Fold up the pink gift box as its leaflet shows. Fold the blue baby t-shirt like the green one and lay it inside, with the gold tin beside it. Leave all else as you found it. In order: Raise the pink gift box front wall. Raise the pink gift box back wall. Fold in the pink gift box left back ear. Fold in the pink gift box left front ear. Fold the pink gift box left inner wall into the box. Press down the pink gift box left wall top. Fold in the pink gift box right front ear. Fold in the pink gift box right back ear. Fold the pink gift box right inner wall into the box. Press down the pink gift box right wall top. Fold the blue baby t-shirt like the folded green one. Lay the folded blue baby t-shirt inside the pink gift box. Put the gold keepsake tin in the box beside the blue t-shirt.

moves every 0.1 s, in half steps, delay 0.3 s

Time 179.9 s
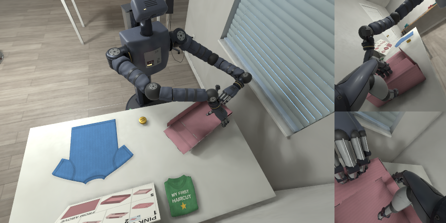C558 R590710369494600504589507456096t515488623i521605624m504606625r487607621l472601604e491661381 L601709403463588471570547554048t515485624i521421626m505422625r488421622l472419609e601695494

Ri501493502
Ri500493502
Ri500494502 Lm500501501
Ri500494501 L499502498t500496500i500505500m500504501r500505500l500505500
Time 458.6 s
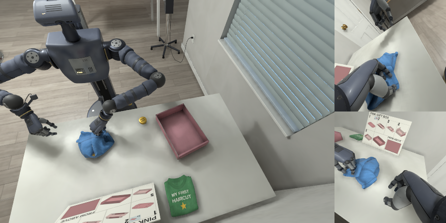C558 R352703341541591512534497406015t514526624i515568625m507544574r490540566l479539559e250668392 L409721349498600498583502556013t515472624i515433626m506456574r490460566l479461559e495668409

Lt501499501i500501500
hold
L501506502i500501499
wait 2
L500508500
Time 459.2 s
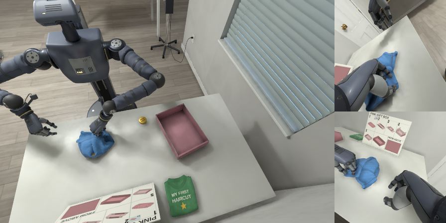C558 R352703341541591512534497406015t514526624i515568625m507544574r490540566l479539559e250668392 L408721349498600498583502556012t515472625i515435626m506456574r490460566l479461559e495669409

Lt501500500
hold
Li500499501
L501510502
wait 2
Lt501496500i500504500
Lt500494500i500505500
Li500506500
L500508500t501494500i501506500
Lt501495500i501506500
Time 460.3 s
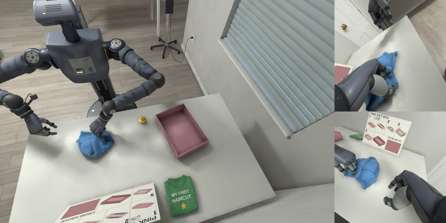C558 R352703341541591512534497406015t514526624i515568625m507544574r490540566l479539559e250668392 L409722349499600498583502556009t515471625i515436626m506456574r490460566l479461559e495669409

Lt501495500i501507500
L501510502t500495500i501507500
Lt500494500i501508499
Lt500493499i501509497
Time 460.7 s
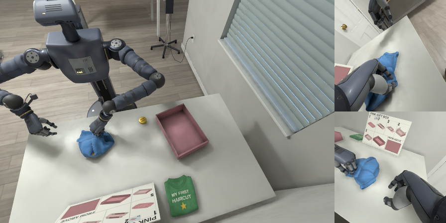C558 R352703341541591512534497406015t514526624i515568625m507544574r490540566l479539559e250668392 L408721349498600498583502556001t515465625i516441626m506456574r490460566l479461559e495669408

L503508501t501495498i501506498
Lt501488496i502513496m500500498r500500498l500500499
Lt502481493i503520492m500500497r500500497l500500497
Lt503478492i504522491m500500497l501500497
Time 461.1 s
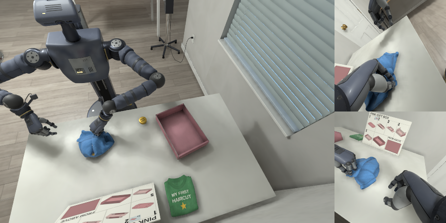C558 R352703342541591512534497406015t514526624i515568625m507544574r490540566l479539559e250668392 L408721349498600498583503556000t514462625i516446626m506456574r490460566l479461559e495669409

L501510502m500500497r500500497
Lm500500497r500500497l501499498
Lm500500497l500500498
L502508499m500500497r500500497l500500498
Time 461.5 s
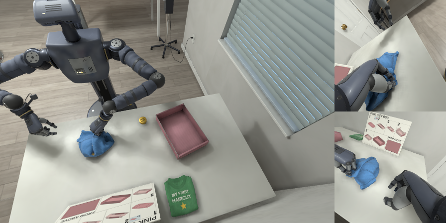C558 R352703341541591512534497406015t514526624i515568625m507544574r490540566l479539559e250668392 L408722349498600498583503556000t515461625i518448626m506456571r490460563l479461557e495669409

Lm500500497l500500498
Lm500500497r500500497l500499498
Lm500500497r500499497l500499498
Lm500500497l500499498
Lm500499498
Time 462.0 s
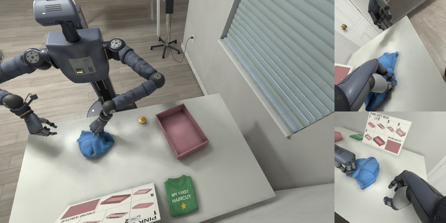C558 R352703341541591512534497406015t514526624i515568625m507544574r490540566l479539559e250668392 L408722349498600498583502556000t514461625i517448626m506456567r490460560l479460554e495669409

L504500500m500499498r499499499l500499499
L505492502
L510478502500502500500r499498499
L513464505
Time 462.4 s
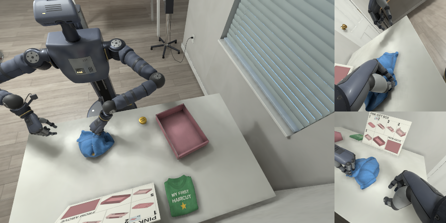C558 R352703341541591512534497406015t514526624i515568625m507544574r490540566l479539559e250668392 L408722349498600498583503556000t514461625i517448626m506456564r491459557l478459552e495669409

L519468507500502500500
L520480506500504500500
L529488504500506500500
L535492504500506500500
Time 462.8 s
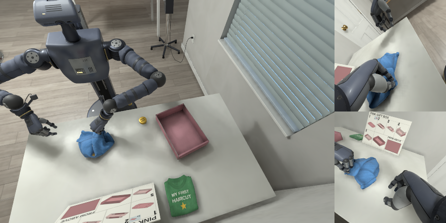C558 R352703341541591512534497406015t514526624i515568625m507544574r490540566l479539559e250668392 L410717350498600498583502555000t514461625i517448626m506455563r490458556l478458551e496667410

L539494504500504500500
L543496502500504500500
L547496500500506500500
L547498500500506500500
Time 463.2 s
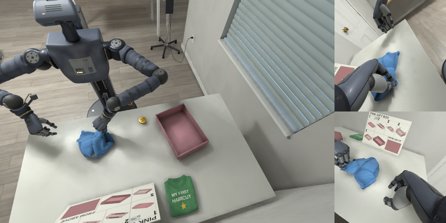C558 R352703341541591512534497406015t514526624i515568625m507544574r490540566l479539559e250668392 L415714351498600498585502553000t514461625i517448626m506455563r490457556l478458551e499666414

L544498499500506500500
L543498498500504500500e512492521
L540500497502506499500
L540504495502506499500
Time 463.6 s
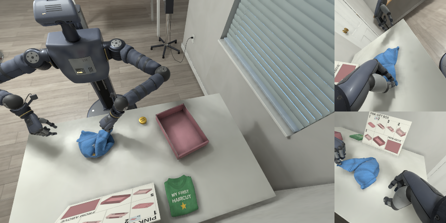C558 R352703341541591512534497406015t514526624i515568625m507544574r490540566l479539559e250668392 L426713351498600498587503549000t514461625i517448626m506455563r490457556l478458551e503666420

L538506496500508500500
L539508493500508500500
L539512493500508500500
L538514491500506500500
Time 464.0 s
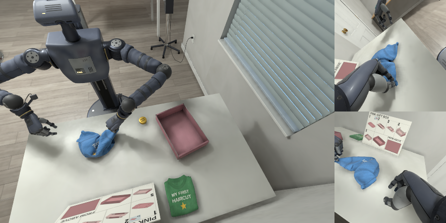C558 R352703341541591512534497406015t514526624i515568625m507544574r490540566l479539559e250668392 L434713350498600499589502545000t514461625i517448626m506455563r490457556l478458551e505666423

L539514489500506500500
L536514488500508500500
L529514491
L519510493500504500500
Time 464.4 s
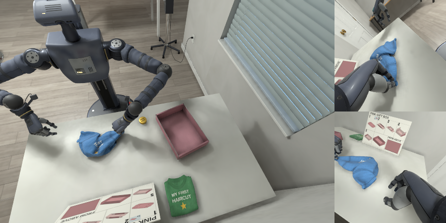C558 R352703341541591512534497406015t514526624i515568625m507544574r490540566l479539559e250668392 L443716348498600499591502540000t514461625i517448626m506455563r490457556l478458551e505667425

L509504496
hold
L500500500
hold
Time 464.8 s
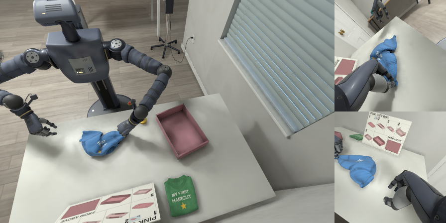C558 R352703341541591512534497406015t514526624i515568625m507544574r490540566l479539559e250668392 L449718346498600499593503537000t514461625i517448626m506455563r490457556l478458551e505669425

R500500500500498500500t501503500i500498500
R505500502497496504500t501506499i501495499m500499499
R512500503494492507500t500502500i500498500m500499500
R523498507490488511500t500506499i500495499m500500499r500500499
R533498509486482518500t500499500i499501500m499500500r500501500
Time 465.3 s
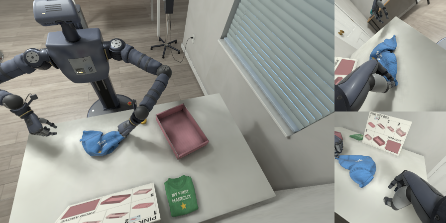C558 R352703341541591512535497406015t515526624i515568625m507544574r490540566l479539559e250668392 L449719346498600499593503536000t514461625i517448626m506455563r490457556l478458551e505669425

R536500512485480520500
R538500511483478521500
R538498511482478519500
R538500511484478518500
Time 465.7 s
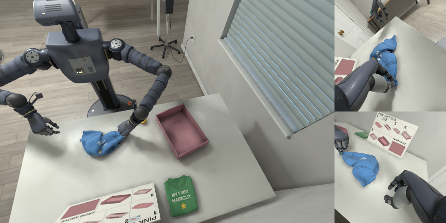C558 R356703342534594510541494409008t515531624i515563625m507543574r490540566l479539559e254671386 L449719346498600499593503536000t514461625i517448626m506455563r490457556l478458551e505669425

R536500512484480518500r500499500
R536500510483480521500
R537500509483478521500
R537502509483478521500e551500458
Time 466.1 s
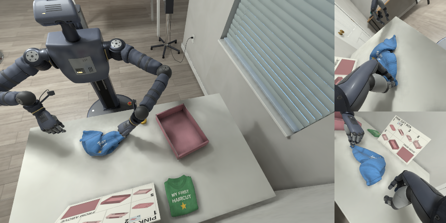C558 R364704344517599501559491419010t515529624i515565625m506544574r490541566l479539559e263676376 L449719346498600499593503536000t514461625i517448626m506455563r490457556l478458551e505669425

R536502510484480518500
R536500510484480518500
R538502511482478519500
R538502511482478519500
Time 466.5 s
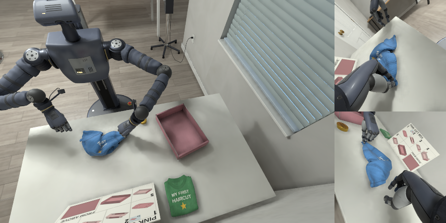C558 R371704346503600492570492429010t515529624i515565625m506544574r490540566l479539559e274678367 L449719346498600499593503536000t514461625i517448626m506455563r490457556l478458551e505669425

R536504510481480516500
R534506511478480510500
R534506511475478507500
R534508511475478507500
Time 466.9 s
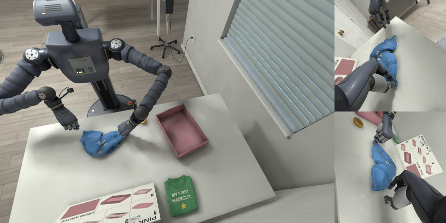C558 R378704347491597479581495442010t515529624i515565625m506544574r490540566l479539559e286678359 L449719346498600499593503536000t514461625i517448626m506455563r490457556l478458551e505669425

R535512508475478507500
R535514508477478507500
R535514508477480508500
R534516506476480509500
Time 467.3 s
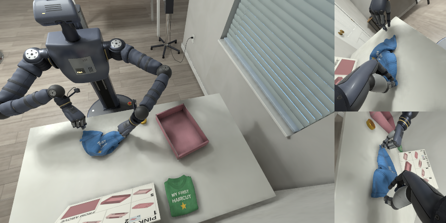C558 R386705349488591460591494458010t515529624i515565625m506544574r490540566l479539559e294679356 L449719346498600499593503536000t514461625i517448626m506455563r490457556l478458551e505669425

R534518506475478507500
R534520506477478507500e524502495
R533520504477480507500 L500500500
R532518503477480507500
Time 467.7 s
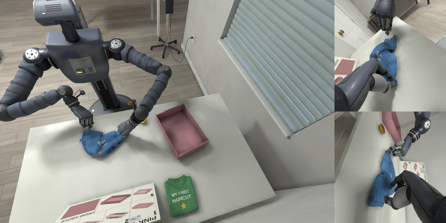C558 R394708349490581442596494474010t515529624i515565625m506544574r490540566l479539559e301681354 L449719346498600499593503536000t514461625i517448626m506455563r490457556l478458551e505669425

R526516503481482507500
R517510503486488504500
R508506503
R503502501498498501500
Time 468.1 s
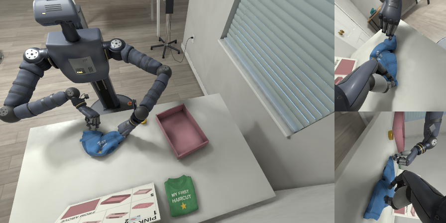C558 R401712350496569428599496490010t515529624i515565625m506544574r490540566l479539559e306682353 L449719346498600499593503536000t514461625i517448626m506455563r490457556l478458551e505669425

hold
hold
R497504499
R496508497
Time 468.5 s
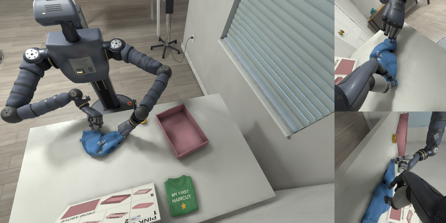C558 R404713350498564423600498496010t515529624i515565625m506544574r490540566l479539559e308682353 L449719346498600499593503536000t514461625i517448626m506455563r490457556l478458551e505669425

R494514496500498500500
R493520494
R494522496
R496522497500498500500
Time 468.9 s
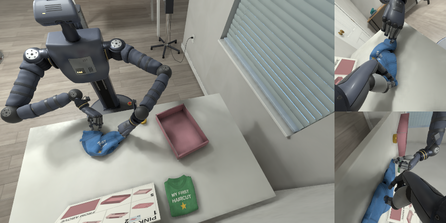C558 R403714349498564423600498496010t515529624i515565625m506544574r490540566l479539559e307683353 L449719346498600499593503536000t514461625i517448626m506455563r490457556l478458551e505669425

R499524498
R499522498
R500518500
R500512500
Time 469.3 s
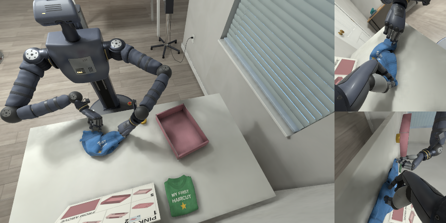C558 R402719349499564423600498498010t515529624i515565625m506544574r490540566l479539559e305685355 L449719346498600499593503536000t514461625i517448626m506455563r490457556l478458551e505669425

R501506502
hold
Ri500501501
hold
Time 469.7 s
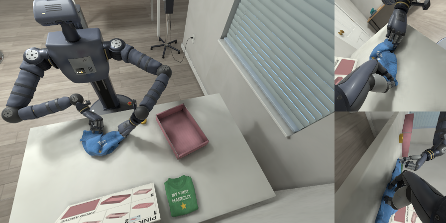C558 R402722348500564423600498498010t515529624i515565625m506544574r490540566l479539559e304687356 L449719346498600499593503536000t514461625i517448626m506455563r490457556l478458551e505669425

Rt501499501
R500502500
hold
R499504498
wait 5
Rt501506500i501494500
hold
Rt501506500i501493500
Rt501506499i501492499
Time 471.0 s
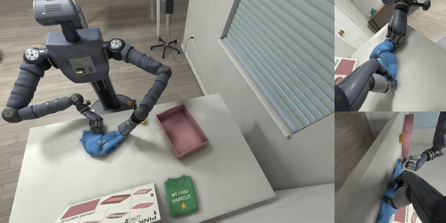C558 R402723349500564423600498498011t514528625i515565626m506543574r490540566l479539559e304687356 L449719346498600499593503536000t514461625i517448626m506455563r490457556l478458551e505669425

Rt501506499i501492499
Ri501492500
Rt501504500i501493499
Rt500503500i501493499
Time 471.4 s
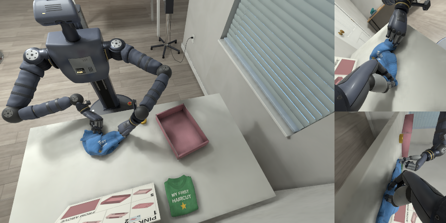C558 R403722349500564423600498498002t514534625i515560626m506543574r490540566l479539559e304687356 L449719346498600499593503536000t514461625i517448626m506455563r490457556l478458551e505669425

Rt500503500i501492498
Rt500505500
Rt500506500i500497499
Rt500507499
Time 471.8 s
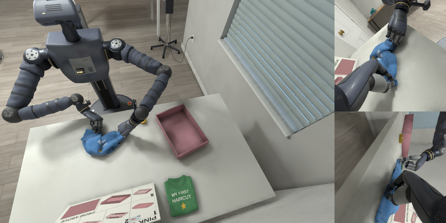C558 R403722349500564423600498498000t515539624i516554626m506543574r490540566l479539559e304687356 L449719346498600499593503536000t514461625i517448626m506455563r490457556l478458551e505669425

Rt501507498i501492498
Rt502514495i503485495m501500498r500501498l500500498
R499504498t503520492i504478491m501500497r500500497
Rt503521491i504477490l501500497
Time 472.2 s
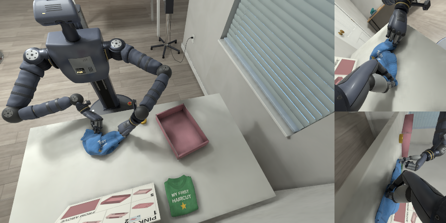C558 R402722349500564423600498498000t514540625i516554626m506543574r490540566l479539559e304687356 L449719346498600499593503536000t514461625i517448626m506455563r490457556l478458551e505669425

R498504501m500500497r500500497
Rm500500497r500500497l501501498
Rm500500497l500500498
Rt506517493m500500497r500500497l500500498
Rm500500497l500500498
Rm500500497r500500497l500501498
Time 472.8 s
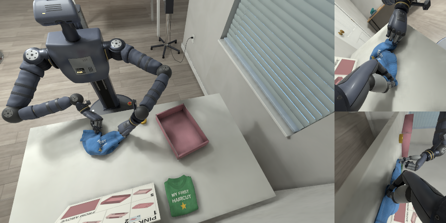C558 R402722349500564423600498498000t511544623i518549625m507543569r490540562l479540556e304687356 L449719346498600499593503536000t514461625i517448626m506455563r490457556l478458551e505669425

Rm500500497l500501498
Rr499501498l500501498
Rm500501498
Rl500501499
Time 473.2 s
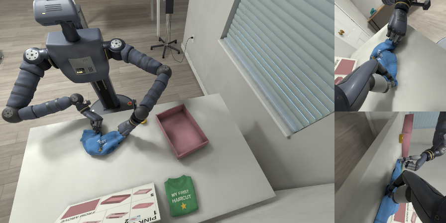C558 R402722349500564423600498498000t509545623i518549625m507544565r491540559l479540553e304687356 L449719346498600499593503536000t514461625i517448626m506455563r490457556l478458551e505669425

Rm500501499r500501499l500501499
hold
Rr500502499
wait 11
R497500499
R496498497
R495490498
R495484498
